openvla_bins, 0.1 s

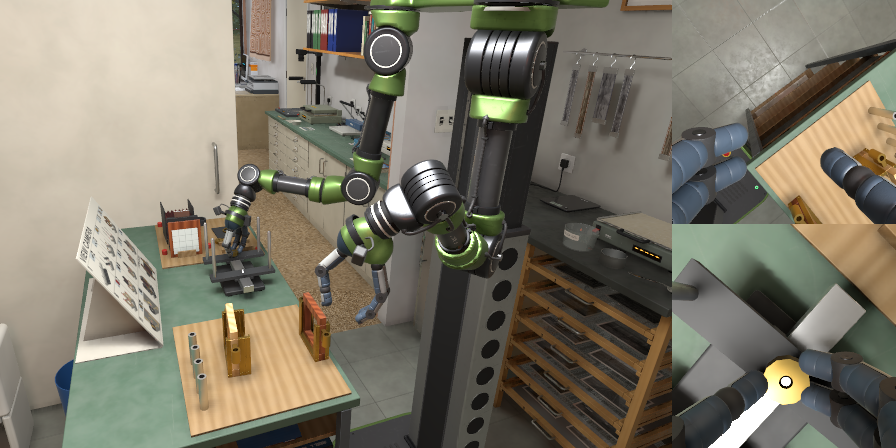R -324 82 1499, -17 89 43, 34 -35 87, 19, tips 0 -19 145, 12 18 146, -12 17 146. L 16 135 785, -28 92 27, -92 -33 19, 46, tips 0 32 145, 12 -31 147, -12 -31 147. Base. Camera 1605, 4 -93 -38

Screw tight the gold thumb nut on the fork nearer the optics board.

128 128 128 127 164 143 9 128 128 128 128 128 128 128 128 128 128 128 128 128 128 128 94 128 128 128 128 128 128 128 128 128 128 128 128
